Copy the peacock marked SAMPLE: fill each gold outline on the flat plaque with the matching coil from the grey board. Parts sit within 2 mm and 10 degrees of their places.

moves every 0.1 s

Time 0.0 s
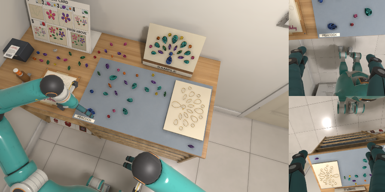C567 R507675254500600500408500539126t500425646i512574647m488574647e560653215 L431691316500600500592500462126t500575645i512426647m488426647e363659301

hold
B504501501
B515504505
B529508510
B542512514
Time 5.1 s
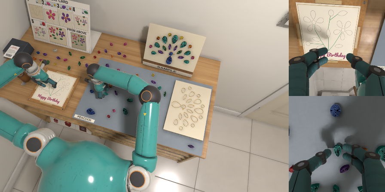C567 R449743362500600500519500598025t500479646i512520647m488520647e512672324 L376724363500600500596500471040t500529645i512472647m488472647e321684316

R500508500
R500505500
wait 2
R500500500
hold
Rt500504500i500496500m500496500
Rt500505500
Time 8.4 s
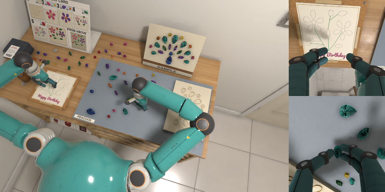C567 R505734338500600500444500583012t500486645i512515646m488514647e563671295 L376724363500600500596500471040t500529645i512472647m488472647e321684316

R554500477500477500500e534512453
R555500476500478500500e530513450
R555500476500478499500e525512448
R554500476499477499500e519510449
R550500478499477499500
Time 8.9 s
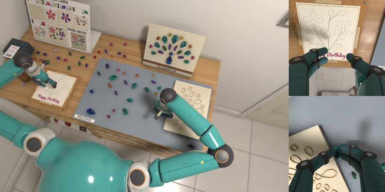C567 R535734325500600500415500553012t500486645i512515646m488514647e578678267 L376723363500600500596500471040t500529645i512472647m488472647e321684316

R545501481500478500500
R538503484500481500500 L500501500
R530504487500485499500
R519507492499491499500
R509509496
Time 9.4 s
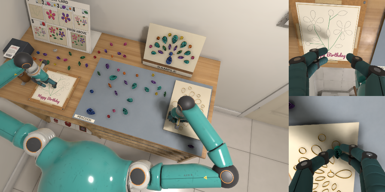C567 R551737318500600500404500528012t500486645i512515646m488514647e582683250 L376724363500600500596500471040t500529645i512472647m488472647e321684316

R503506499
R501502500
hold
hold
R499504498500494500500
R498507497500490500500
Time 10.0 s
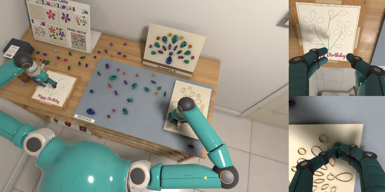C567 R551739317500600500403500523012t500486645i512515646m488514647e582683250 L376724363500600500596500471040t500529645i512472647m488472647e321684316

R499506497500493500500
R500504499
R500503500
R500503500
hold
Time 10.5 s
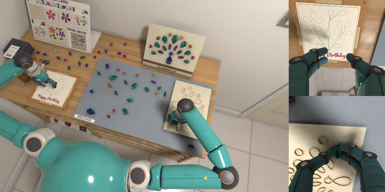C567 R551741317500600499402500519012t500486645i512515646m488514647e582683249 L376724363500600500596500471040t500529645i512472647m488472647e321684316

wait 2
Rt500502499i500498499m500498499
Rt500499500i500499500m500499500
Rt500498500i500502500m500502500
Rt500498500i500503500m500503500
Rt500497500i500505500m500505500
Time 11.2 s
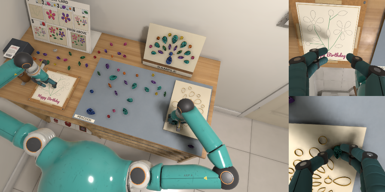C567 R551741317500600499402500519015t500484645i512516646m488516647e582683249 L376724363500600500596500471040t500529645i512472647m488472647e321684316

Rt500492500i500508500m500508500
Rt500490500i500510500m500510500
Rt500491500
hold
hold
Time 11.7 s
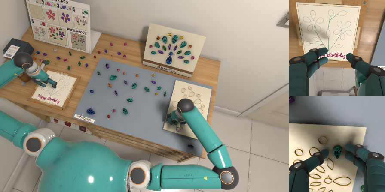C567 R551741317500600500402500519036t500473645i512526646m488526647e582683249 L376724363500600500596500471040t500529645i512472647m488472647e321684316

R500498500
R500496500
R500493500
R500489500
R495488501500499500500
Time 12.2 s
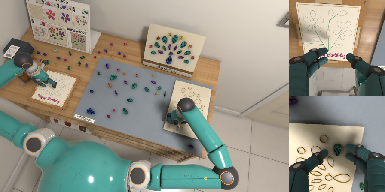C567 R551738317500600500402500519038t500472645i512527646m488527647e582683249 L376724363500600500596500471040t500529645i512472647m488472647e321684316

R486489503500498500500
R474492506500495500500
R462496510500491500500
R452499513500488500500e493489539
R446500513500486500500e489487545
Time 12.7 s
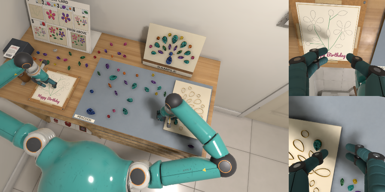C567 R535735321500600500400500506038t500472645i512527646m488527647e580680262 L376724363500600500596500471040t500529645i512472647m488472647e321684316

R444500514500485500500e485488549
R442500514500484501500e480489552
R442500514500484501500e475490552
R444500514500485501500e471490549
R445500514500485501500
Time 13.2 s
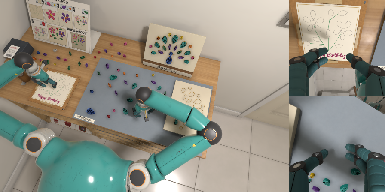C567 R504735328501600500403500477038t500472645i512527646m488527647e567673290 L376724363500600500596500471040t500529645i512472647m488472647e321684316

R450500513500485501500
R457502510501486501500
R465504508501488500500
R476506506500492500500e480499518
R487509504500496501500
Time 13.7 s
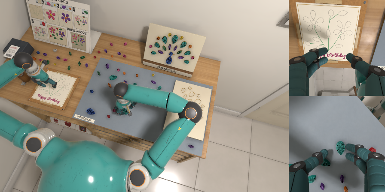C567 R482736334501600500411501455038t500472645i512527646m488527647e552672307 L376724363500600500596500471040t500529645i512472647m488472647e321684316

R494508502500498501500
hold
R500501500
hold
hold
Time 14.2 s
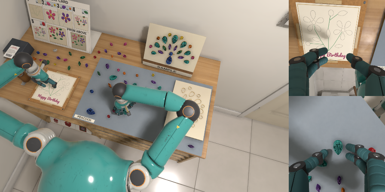C567 R481738334500600500411500454038t500472645i512527646m488527647e551673309 L376724363500600500596500471040t500529645i512472647m488472647e321684316

R500507499500501500500t500501500i500499500m500499500
R499514499500503500500t500505499i500497499m500496499
R499514499t500501500i500499500m500499500
R500511500t500504499i500497499m500497499
R500508500t500500501i500500501m500499500
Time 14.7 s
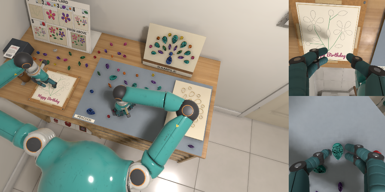C567 R480744334500600500410500456032t500475645i512525646m488525646e551676310 L376724363500600500596500471040t500529645i512472647m488472647e321684316

R500505500t500504500i500497500m500497500
R500503500t500499501i500500501m500500501
R500501500
hold
Rm500501500
Rt500505500i500495500m500496500
Rm500495500
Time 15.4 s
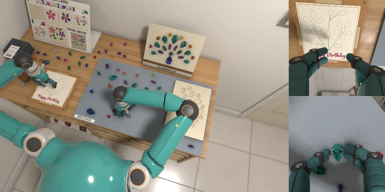C567 R480745334500600500410500456031t500476646i512524647m488524647e551677310 L376724363500600500596500471040t500529645i512472647m488472647e321684316

Rt500506500i500494500m500495500
Rt500505500i500494500m500495500
Rt500505500i500494500m500495500
Rt500501500i500499500m500499500
Rt500504498i500497499m500497499
Rt500507497i500496498m500496498
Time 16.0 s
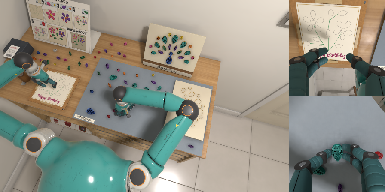C567 R480745334500600500410500456021t500481646i512519647m488519647e551677310 L376724363500600500596500471040t500529645i512472647m488472647e321684316

R500500500i500495498
R500498500t500507498i500494498m500495498
R500495500
R500490500
R501487500m500495499
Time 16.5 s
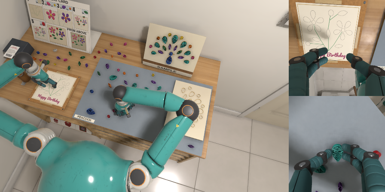C567 R480743334500600500410500456020t500482646i512518647m488518646e551676310 L376724363500600500596500471040t500529645i512472647m488472647e321684316

R506483499e503490492
R513480498500499500500
R528484496500497500500
R544492495500496500500
R554497494500495500500e537506460
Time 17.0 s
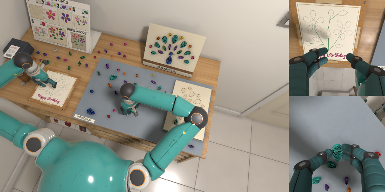C567 R492735332500600500412500453020t500482646i512518647m488518647e560674300 L376724363500600500596500471040t500529645i512472647m488472647e321684316

R557499493500495500500e535506455
R559500492500495499500
R559500492500495499500
R559500493500495500500
R559500493499495500500
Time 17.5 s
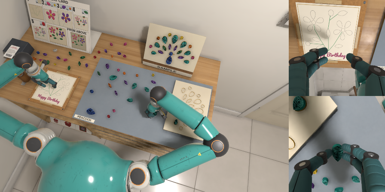C567 R524735329499600501417500445020t500482646i512518647m488518647e577679274 L376724363500600500596500471040t500529645i512472647m488472647e321684316

R559500493500494499500
R559500493500494499500
R559500493500495499500
R558500493500495500500
R553500493500495500500
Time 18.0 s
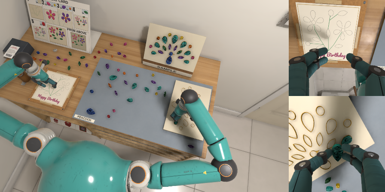C567 R557735325499600500423499437020t500482646i512518647m488518647e582683254 L376724363500600500596500471040t500529645i512472647m488472647e321684316

R549501494500494499500
R540503496500495499500
R531505497500497499500
R519508498500498499500
R509510499
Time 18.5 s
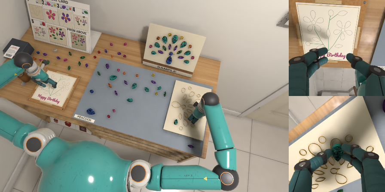C567 R577737322500600500428500431020t500482646i512518647m488518647e582685248 L376724363500600500596500471040t500529645i512472647m488472647e321684316

R503507499
hold
R500500500
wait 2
R500503500
R500506500500499500500
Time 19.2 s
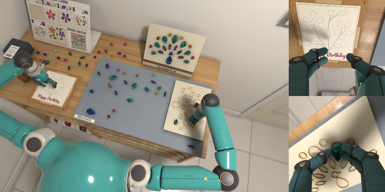C567 R578739322500600500428500431020t500482646i512518647m488518647e582685247 L376724363500600500596500471040t500529645i512472647m488472647e321684316

R501506500
R501503500
R500502500
R500502500
hold
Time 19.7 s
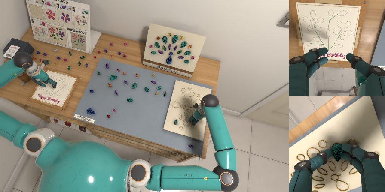C567 R578741322500600500428500430020t500482646i512518647m488518647e582685247 L376724363500600500596500471040t500529645i512472647m488472647e321684316

hold
hold
Rt500503499i500497499m500497499
Rt500501500i500499500m500499500
Rt500498500i500502500m500502500
Rt500497500i500503500m500503500
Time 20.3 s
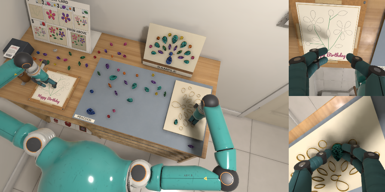C567 R578741322500600500428500430022t500480646i512520647m488519647e582685247 L376724363500600500596500471040t500529645i512472647m488472647e321684316

Rt500496500i500504500m500504500
Rt500494500i500506500m500506500
Ri500504500m500504500
hold
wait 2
R500499500
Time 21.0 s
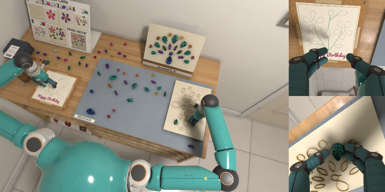C567 R578741322500600500428500430034t500474646i512525647m488525647e582685247 L376724363500600500596500471040t500529645i512472647m488472647e321684316

R500497500
R500493500
R500489499
R495487503
R487488509
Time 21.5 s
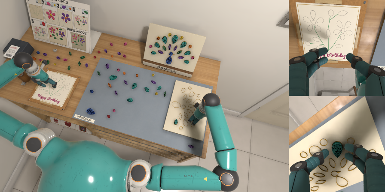C567 R577737322500600500428500430034t500474646i512525647m488525647e582685248 L376724363500600500596500471040t500529645i512472647m488472647e321684316

R475492518
R463496526
R455499533
R450500536
R449500537e489497548
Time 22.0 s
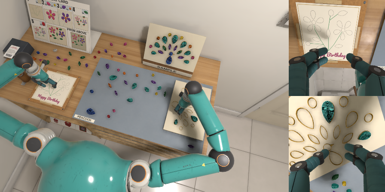C567 R557735337500600500428500430034t500474646i512525647m488525647e580685267 L376724363500600500596500471040t500529645i512472647m488472647e321684316

R448500537e484495550
R448500538
R449500537500499501500
R449500536
R452500534e470498543
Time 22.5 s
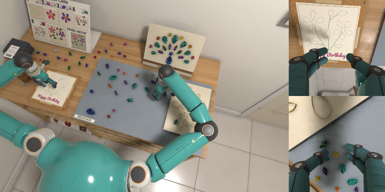C567 R528735357500600499429499430034t500474646i512525647m488525647e568684295 L376724363500600500596500471040t500529645i512472647m488472647e321684316

R458502530
R466503525
R476506517
R487509510
R494509504
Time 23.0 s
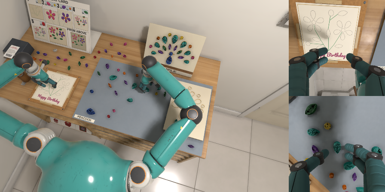C567 R512737369500600500429500430034t500474646i512525647m488525647e556685309 L376724363500600500596500471040t500529645i512472647m488472647e321684316

R498505501
hold
hold
R501507500500501500500t500502499i500498499m500498499
R502514501t500505499i500496499m500496499
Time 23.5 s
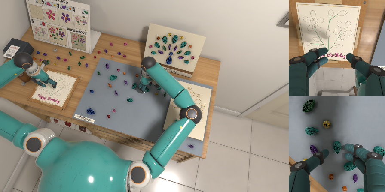C567 R512739369500600500429500430033t500474646i512525647m488524647e556686309 L376724363500600500596500471040t500529645i512472647m488472647e321684316

R502515501500501500500t500501500i500499500m500499500
R500511500t500503499i500497499m500498499
R499507500t500500501i500500501m500500501
R500505500t500501500
Rt500499500
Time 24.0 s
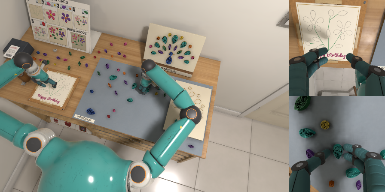C567 R512745369500600500428500431028t500477646i512522647m488522647e557689309 L376724363500600500596500471040t500529645i512472647m488472647e321684316

hold
R500501500i500500499m500500499
hold
R500500500
Re500497499
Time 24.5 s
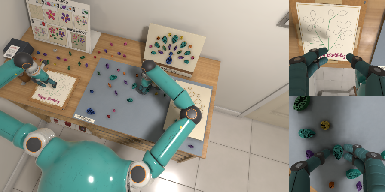C567 R512745369500600500428500431029t500476645i512522646m488522646e557689309 L376724363500600500596500471040t500529645i512472647m488472647e321684316

hold
hold
Rt500504500i500496500m500496500
hold
Rt500504500i500496500
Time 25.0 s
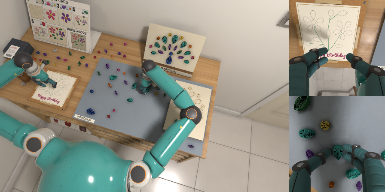C567 R512745369500600500428500430023t500479645i512519646m488519646e557688309 L376724363500600500596500471040t500529645i512472647m488472647e321684316

Rt500504500i500496500m500496500
Rt500504500i500496500m500496500
Rt500504500i500496500m500496500
Rt500499500i500496500m500496500
Rt500502500i500499500m500499500
Rt500505498i500497499m500497499
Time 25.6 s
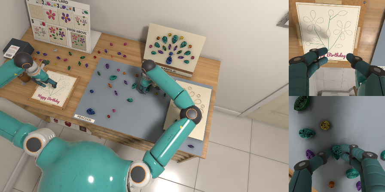C567 R512745369500600500428500430017t500481646i512516647m488516647e557688309 L376724363500600500596500471040t500529645i512472647m488472647e321684316

Rt500507498i500498499m500498499
R500499500t500507498i500496499m500496499
R500497500
R500493500
R500489500t500505498i500495498
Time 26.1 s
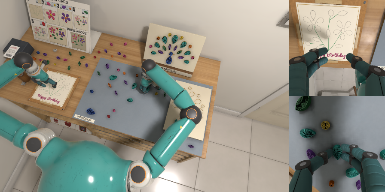C567 R512744369500600500428500430016t500483645i512516647m488516647e557688309 L376724363500600500596500471040t500529645i512472647m488472647e321684316

R502484497500501500500
R506480493500502500500
R516481484500504500500
R528488473500507500500e524491471
R537494463500510500500e531492459
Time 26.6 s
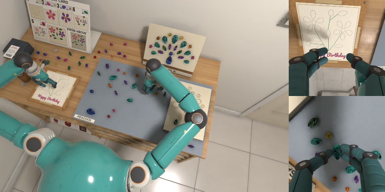C567 R519735363500600500424500435016t500483645i512516646m488516647e563684302 L376724363500600500596500471040t500529645i512472647m488472647e321684316

R542498458500511499500
R543500456499512500500
R544500455499512500500
R544500456499512500500
R544500456499512500500
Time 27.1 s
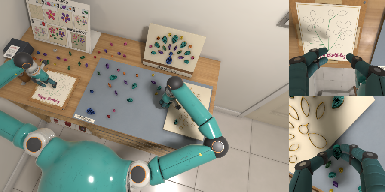C567 R542735339500600501411500454016t500483645i512516646m488516647e578684273 L376724363500600500596500471040t500529645i512472647m488472647e321684316

R542500458499512500500
R539501460500512499500
R533502466500511499500
R527504472499509500500
R519507481499506500500
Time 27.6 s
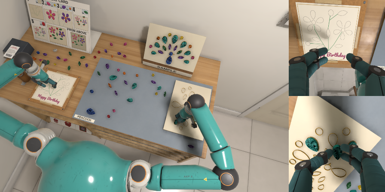C567 R562735319500600501404500473016t500483645i512516646m488516647e582684247 L376724363500600500596500471040t500529645i512472647m488472647e321684316

R511510490499503500500 L500500500
R505509496
hold
hold
hold
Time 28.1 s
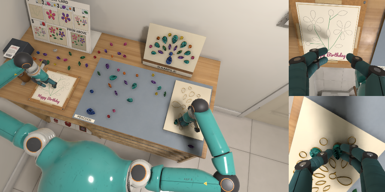C567 R565739316500600500403500476016t500483645i512516646m488516647e582684243 L376724363500600500596500471040t500529645i512472647m488472647e321684316

R499503500
R498505500
R499504500
R500503500
R500503500
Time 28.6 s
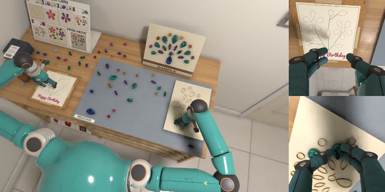C567 R565741316500600500403500476016t500483645i512516646m488516647e582685243 L376724363500600500596500471040t500529645i512472647m488472647e321684316

R500502500
R500501500
hold
hold
Rt500504499i500497500
Rt500501500i500499500m500499500
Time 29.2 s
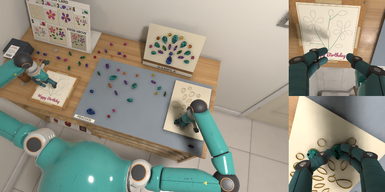C567 R565741316500600500403500476016t500483645i512516647m488516647e582685243 L376724363500600500596500471040t500529645i512472647m488472647e321684316

Rt500499500i500501500m500501500
Rt500498500i500502500m500502500
Rt500497500i500503500m500504500
Rt500496500i500505500m500505500
Rt500496500
